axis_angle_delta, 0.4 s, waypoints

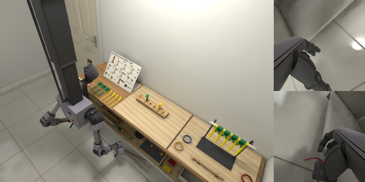R 208 -303 89, 15 -6 -99, 18 98 -3, 12, tips 15 27 109, 23 66 110, 5 43 74, -11 40 66, -27 38 59. L 45 294 201, -39 5 -92, -92 4 39, 96, tips 15 12 123, 26 -105 124, 5 -106 125, -16 -106 122, -40 -102 103. Base. Camera -446 -991 2012, 58 43 -69, 65 -76 7

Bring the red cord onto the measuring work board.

right position: 0.2 0.9 -2.3; rotation: -0.39 -0.90 0.19 23.3; gripper: 1.2; thumb: 0.0 0.0 0.0; index: 0.0 -0.1 0.0; middle: 0.0 0.0 -0.1; ring: 0.0 0.0 0.0; little: 0.0 0.0 0.0
left position: -0.1 0.0 0.0
base: 0.0 0.0 0.0
